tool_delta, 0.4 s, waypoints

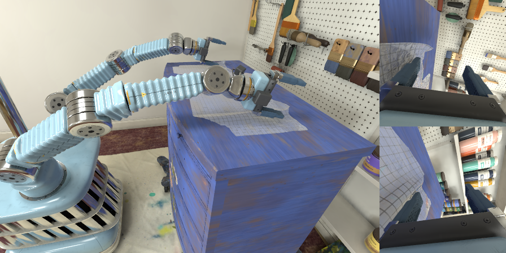R 281 227 492, 97 23 7, 23 -97 -6, 94. L 153 227 1000, 95 22 22, 22 -97 2, 94. Camera 1147, 2 55 83, 100 -3 0

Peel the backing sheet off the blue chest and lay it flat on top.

R500500500 L496498492500500500500
